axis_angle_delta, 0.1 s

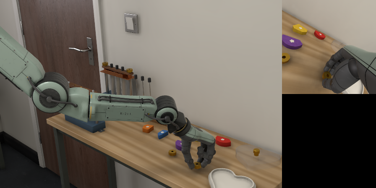R 718 -282 32, 0 0 -100, 98 -20 0, 19, tips 19 35 149, 31 73 150, 8 74 150, -13 49 71. Base. Camera -97 -1155 749, 53 77 -36, 81 -58 -5

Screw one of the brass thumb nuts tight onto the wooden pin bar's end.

position: -0.3 1.3 2.9; rotation: 0.07 -0.46 0.88 1.1; gripper: 0.5; thumb: 0.2 1.3 -0.4; index: -0.1 -0.7 -0.2; middle: 0.0 -0.5 -0.2; ring: 0.0 0.1 -0.2
base: 0.0 0.0 0.0
